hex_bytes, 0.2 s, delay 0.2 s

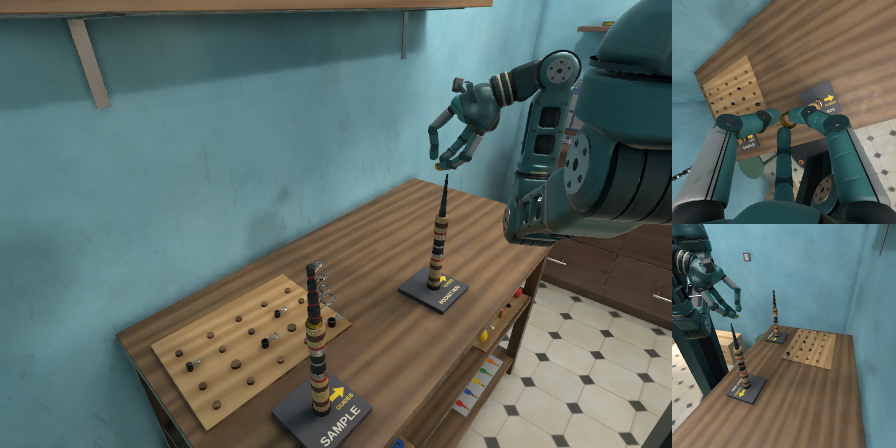R 214 262 738, -44 88 21, 87 47 -17, 16, tips 0 -15 151, 13 8 152, -16 9 152. Base. Camera 625, -2 49 87, 100 3 0

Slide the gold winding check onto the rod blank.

8108728637FA7C284EEAF800800800800800800800800800800800800
